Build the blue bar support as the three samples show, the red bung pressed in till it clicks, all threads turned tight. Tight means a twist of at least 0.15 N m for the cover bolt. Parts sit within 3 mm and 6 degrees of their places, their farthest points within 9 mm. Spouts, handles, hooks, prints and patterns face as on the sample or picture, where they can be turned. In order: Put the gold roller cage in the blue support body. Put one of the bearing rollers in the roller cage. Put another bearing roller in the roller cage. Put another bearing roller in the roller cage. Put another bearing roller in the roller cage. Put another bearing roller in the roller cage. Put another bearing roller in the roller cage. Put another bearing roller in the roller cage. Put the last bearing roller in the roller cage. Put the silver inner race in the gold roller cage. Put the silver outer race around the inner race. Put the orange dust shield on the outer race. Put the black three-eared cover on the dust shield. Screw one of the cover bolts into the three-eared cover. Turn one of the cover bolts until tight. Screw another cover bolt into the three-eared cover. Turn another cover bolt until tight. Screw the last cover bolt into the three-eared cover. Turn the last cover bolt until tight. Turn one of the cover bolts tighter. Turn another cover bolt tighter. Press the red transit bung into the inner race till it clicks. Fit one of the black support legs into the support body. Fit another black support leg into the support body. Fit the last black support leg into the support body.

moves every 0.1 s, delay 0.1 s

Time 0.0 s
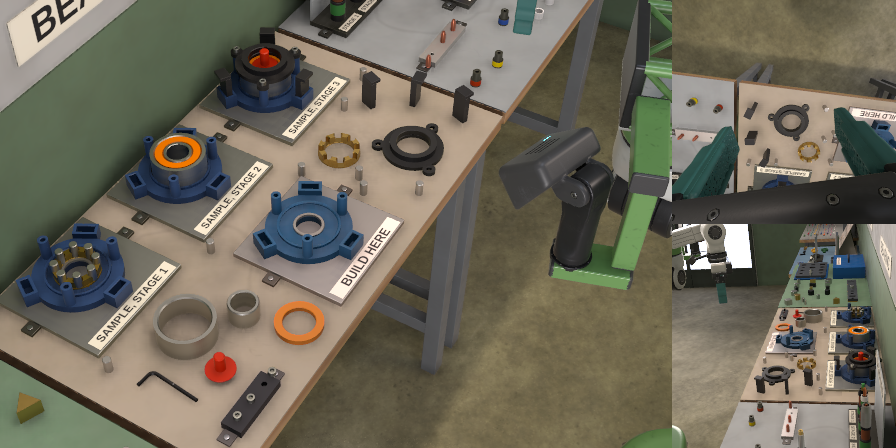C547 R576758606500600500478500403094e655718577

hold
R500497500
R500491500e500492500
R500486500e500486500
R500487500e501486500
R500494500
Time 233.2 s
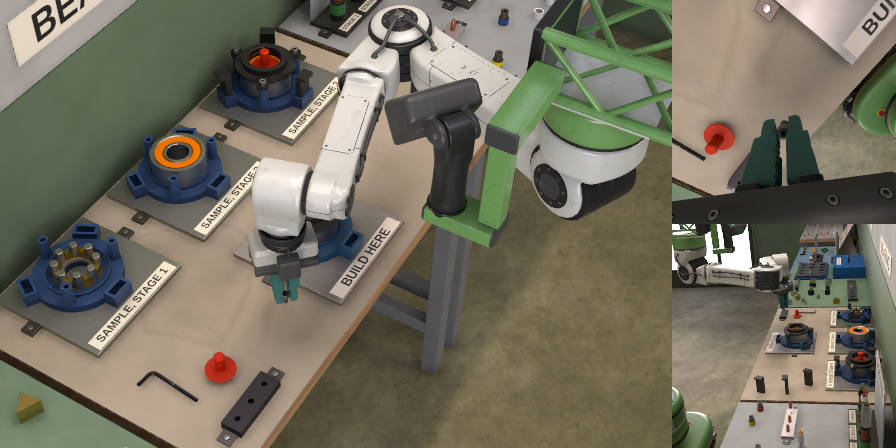C547 R480819510500600500595500532012e526755583

R506493527501465500500
R506494527500465499500
R506495527500464499500
R505495527500464500500
R506496527500465500500e522494511
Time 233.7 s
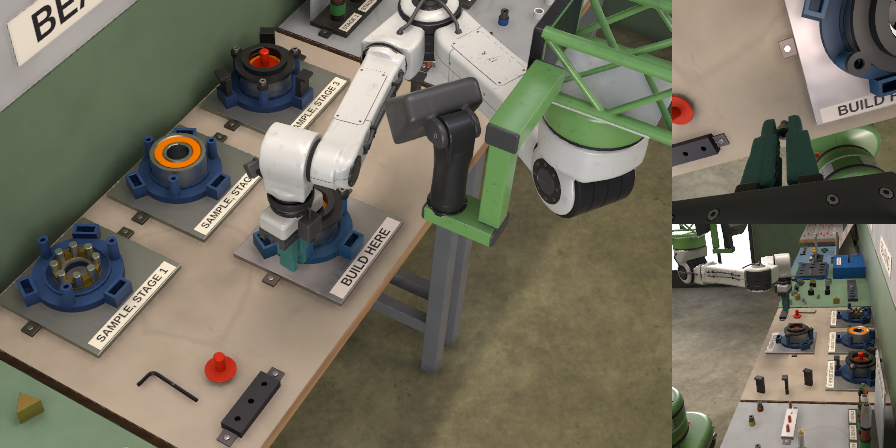C547 R483816524500600500556500583012e537751591

R506498527500465500500e522494510
R506500527501465500500
R506501527500465500500
R506504526500464500500
R505508524500465500500
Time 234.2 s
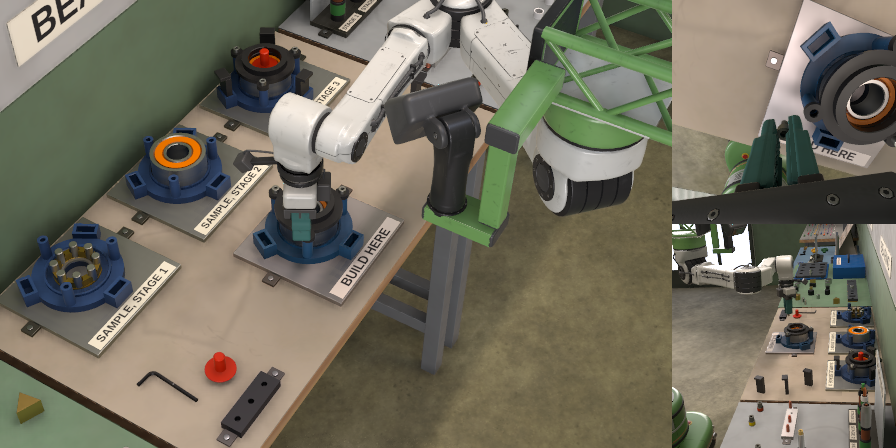C547 R486815537500600500502500600012e550749596

R503510516501470500500e510502503
R501510508501476500500e505502502
R501506502500486500500e501502500
hold
R500500500500499500500
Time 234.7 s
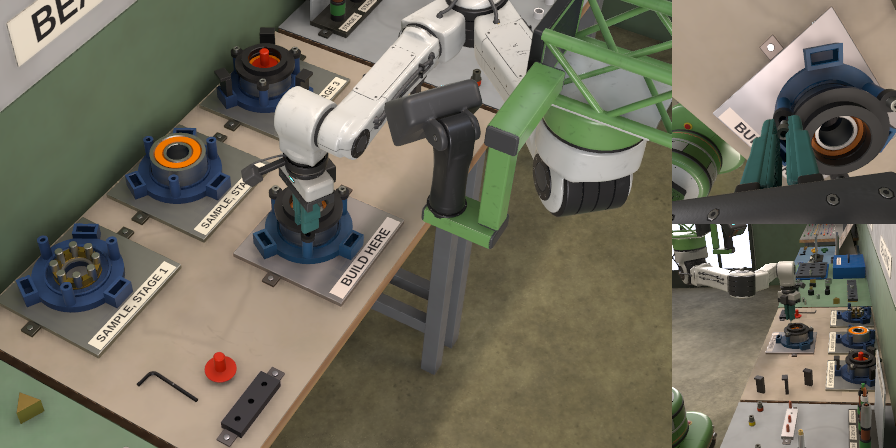C547 R488819546500600500450500587012e555751598

hold
hold
hold
R501501500
R501503500
R501505499
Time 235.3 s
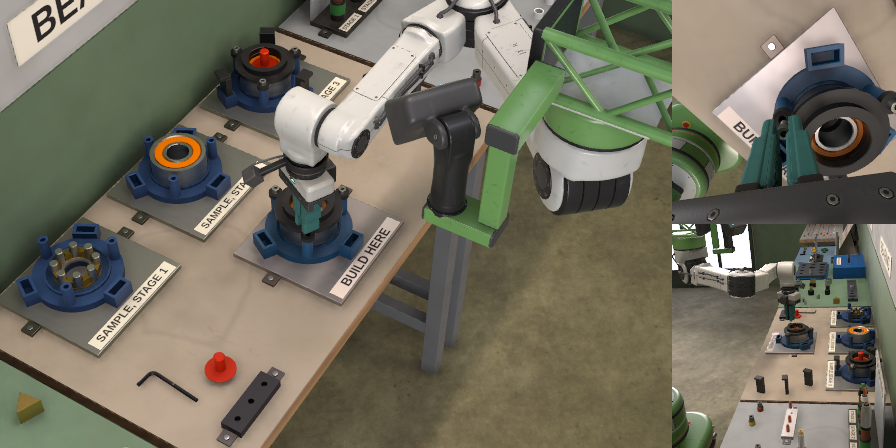C547 R488820546500600500449500586012e555751598

R500505499
R500505500
R500505500
R500505500
R499504500
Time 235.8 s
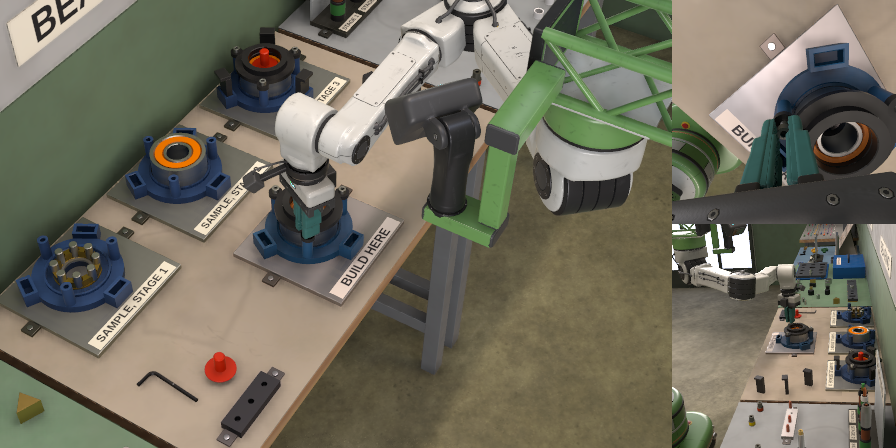C547 R488823546500600500449500586012e555753598

R500502500
hold
hold
R500500500500522500500
R500500500500544500500
R500500500500553500500e502506501
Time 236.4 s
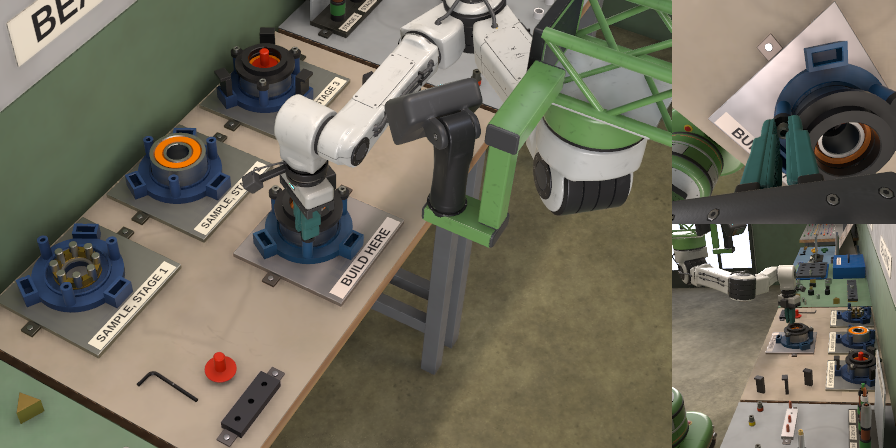C547 R488823546500600500452500588012e555754598

R500500500500554501500
R500500500500555501500
R500500500500554500500
R500500500500554500500e501506500
R500500500500554500500
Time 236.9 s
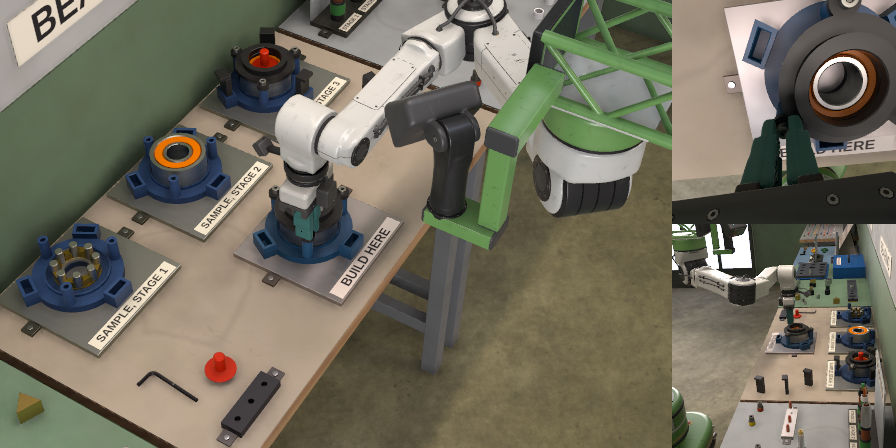C547 R488824546500600500554500584012e556758598

R500500500500554500500
R500500500500554500500e500508499
R500500500500555500500
R500500500500555500500
R500500500500554501500e501509499
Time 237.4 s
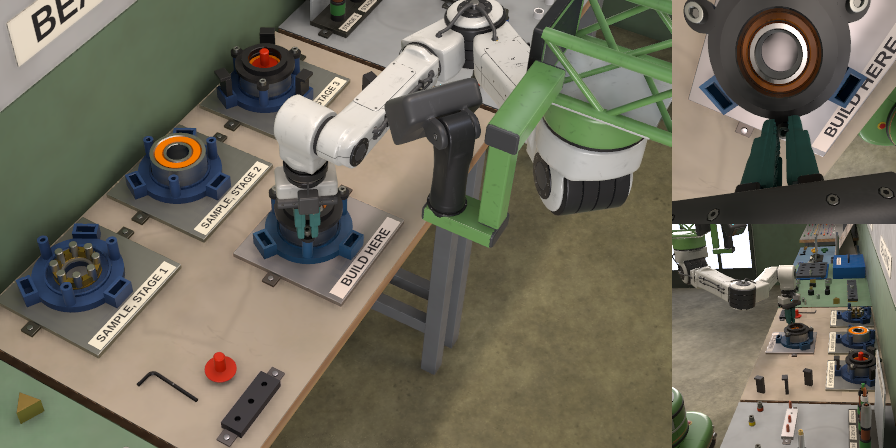C547 R488824546500600500600500501012e556762598

R500500500500554501500
R500500500500554500500
R500500500500554500500e501509499
R500500500500554500500
R501500500500554500500
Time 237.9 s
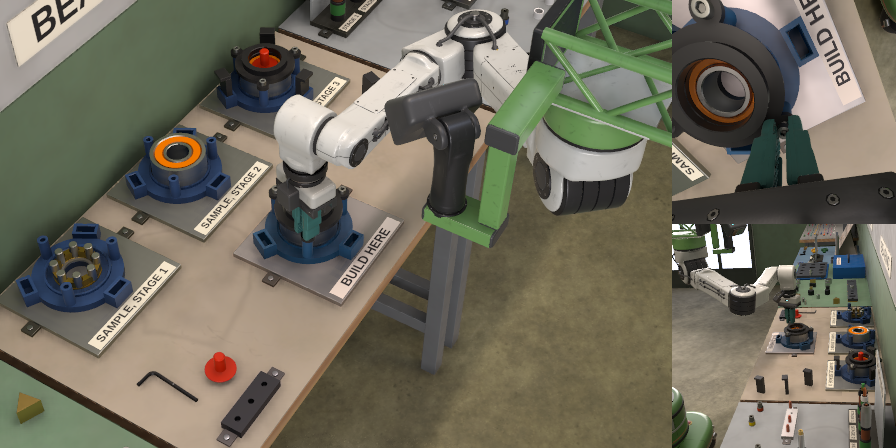C547 R488824546500600500555500417012e556767597

R501500500500555501500e503511499
R501500500500555500500
R500500500500554500500e500510498
R500501500500554500500
R500501500499554500500e502499501
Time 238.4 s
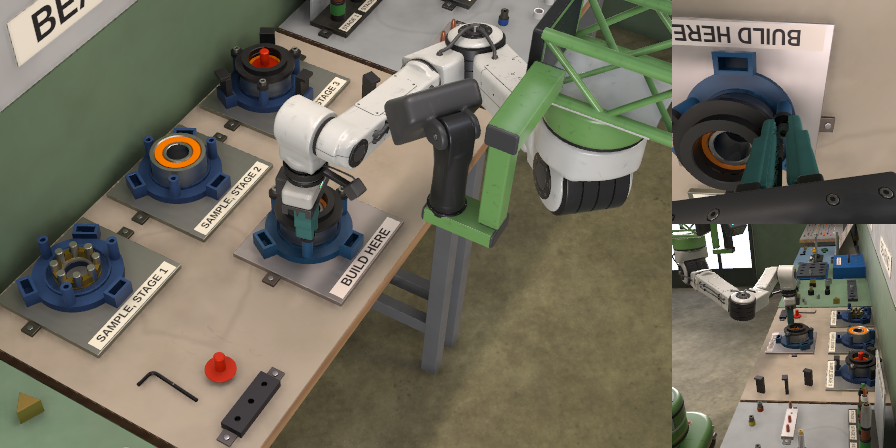C547 R488824546500600500469500405012e557773596

R500501500500554500500e501491503
R500501500500554500500
R500501500500555501510e502507499
R500501500500555501505
R500501500500551500500
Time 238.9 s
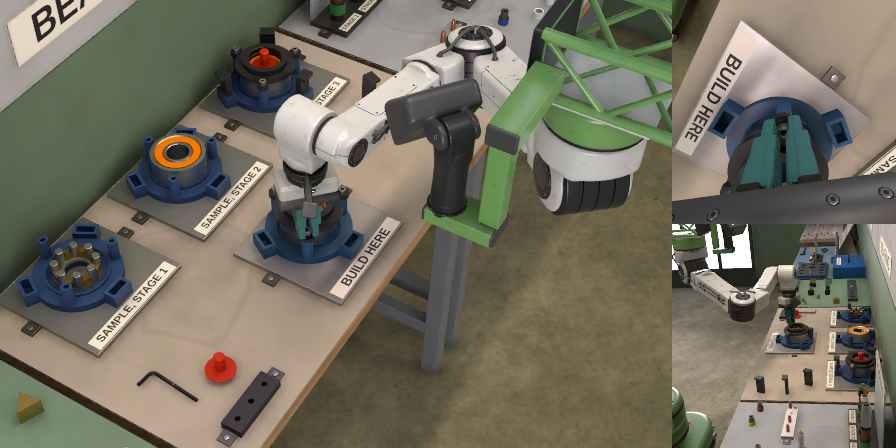C547 R488824546500600500401500484012e557774596

R500501500500532500500
R500500499
R500499500500502500500
hold
hold
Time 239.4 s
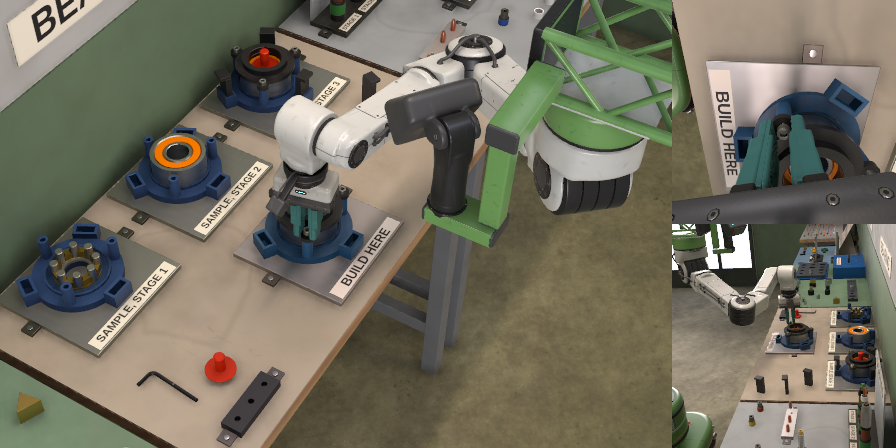C547 R488824546500600500405500532017e557777595

hold
R501495500
R501491500500496500500
R500493500500477500500e499489503
R500497499500456500500e499487503
R500499500500446500500
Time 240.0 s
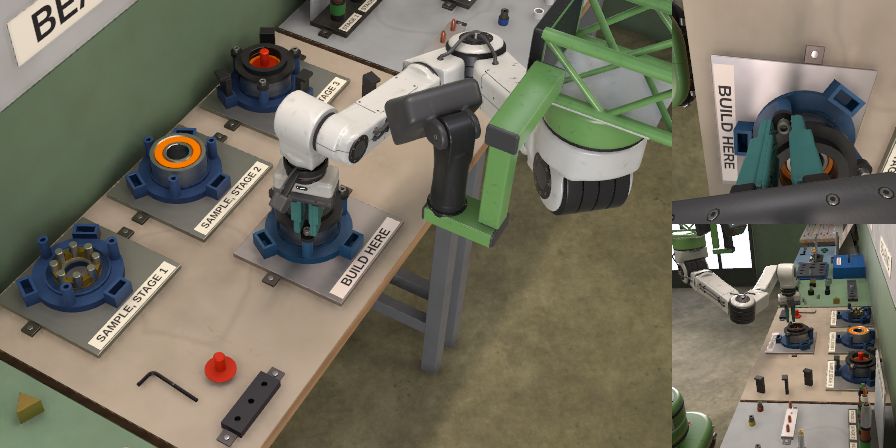C547 R488822546500600500402500519017e557775596

R500500500500444500500
R500500500500444500500e499489502
R500500500500444500500
R500499500500444500500
R501500499500443500500e500489502
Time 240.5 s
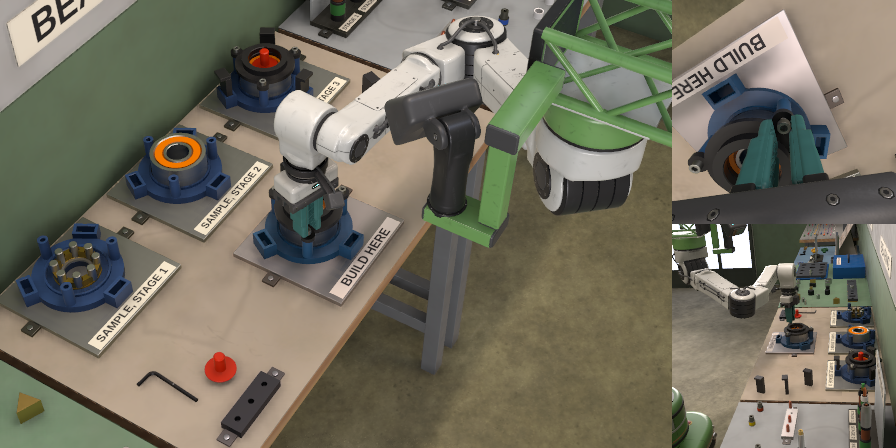C547 R488822546500600500432500427017e557769597

R501500500500443500500
R500500500500444500500
R500499500500444500500
R500499500501444500500e497489500
R500500500501444500500
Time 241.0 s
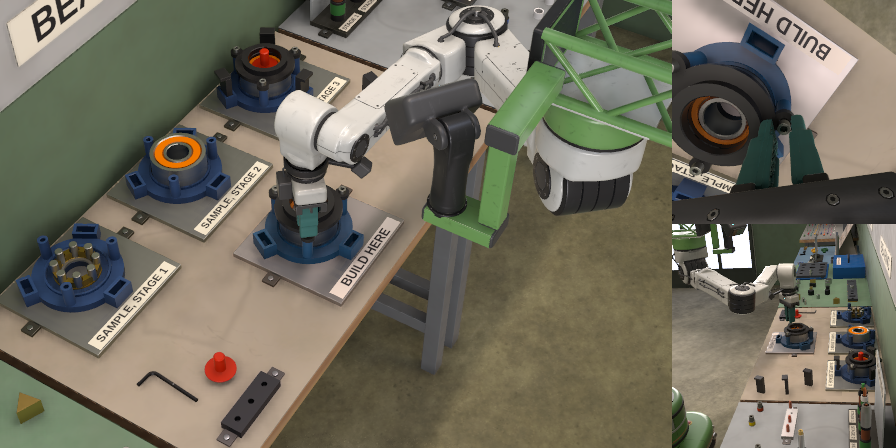C547 R488822546500600500528500404017e557765598

R500500500500444500500
R500499500500443500500e500491501
R500499500500443500500
R500500500500444500500
R500500500500444500500
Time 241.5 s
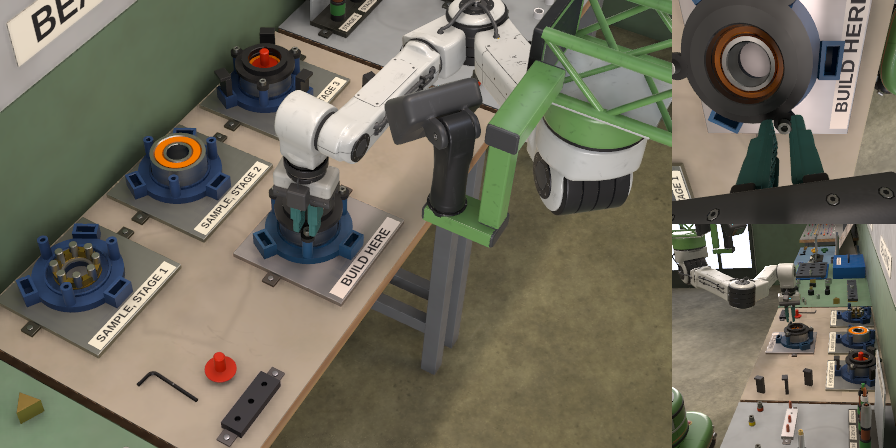C547 R488822546500600500597500475017e556760598

R501500500500444500500e497490499
R501500500501444500500
R500499500501444500500
R500499499500443500500
R500500500500443500500e498493499
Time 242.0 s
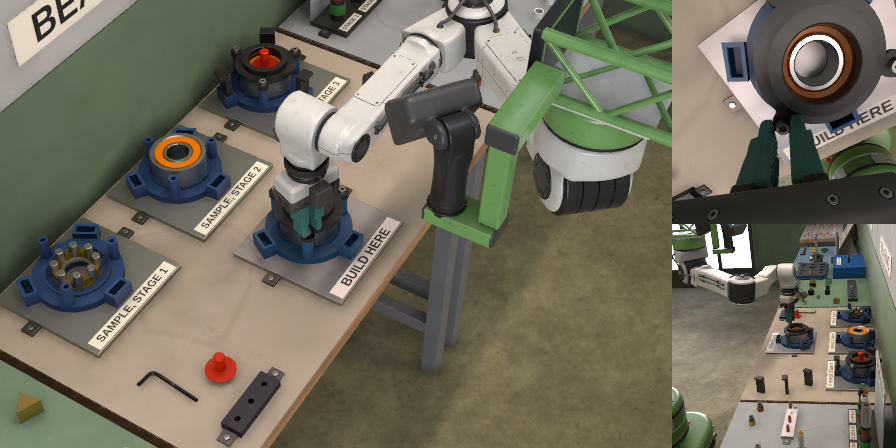C547 R488822546500600500572500570017e556756598

R500500500500444500500
R500499500500444500500
R500500500500448500500
R500503500500467500500
R500506500500487500500
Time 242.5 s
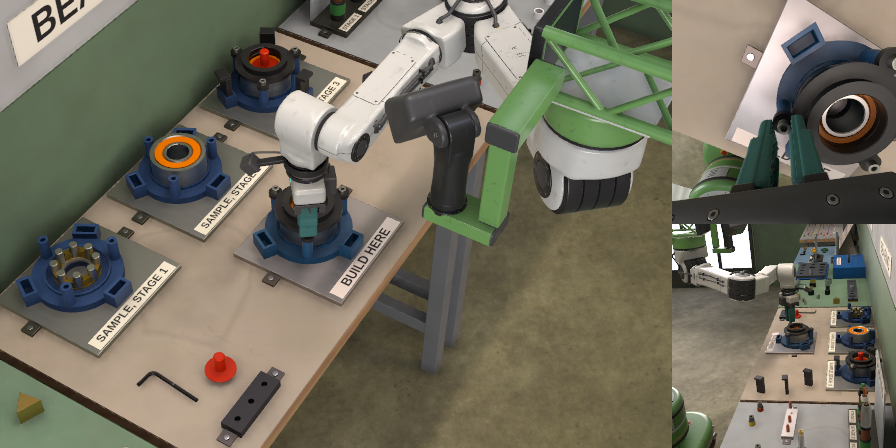C547 R488822546500600500479500598017e556754598

R500505500
hold
hold
R501500500500500500491
hold
R500500500
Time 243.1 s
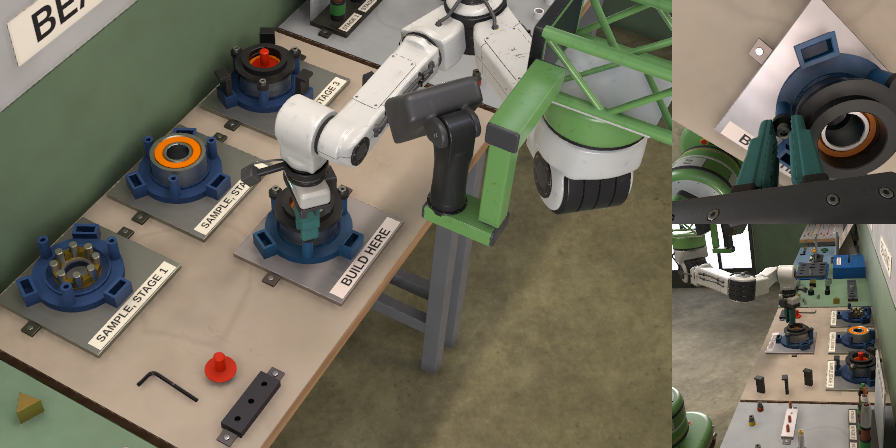C547 R488824546500600500468500595017e556755598

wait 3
R500500500500500500495
hold
hold
R500500500500523500500e498500499
R500500500500546500500
